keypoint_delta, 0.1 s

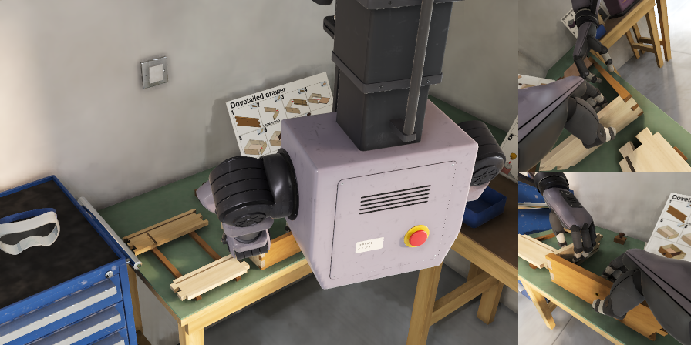R 118 1224 1519, -37 90 -24, -70 -10 70, 33, tips 15 23 124, 23 72 125, 5 70 125, -13 70 121, -33 68 109. L -13 1222 1490, 2 100 1, -88 2 -48, 32, tips 14 -23 124, 23 -70 125, 5 -69 125, -13 -70 122, -33 -69 109. Base. Camera 1281, 0 55 83, 100 -1 0

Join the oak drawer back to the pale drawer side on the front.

R500500500498499504504500497t500500500i500499500m500500500r500500500l499503500 L500500500496500498504500502t500500500i500500500m500500500r500499500l499498500 B500500500
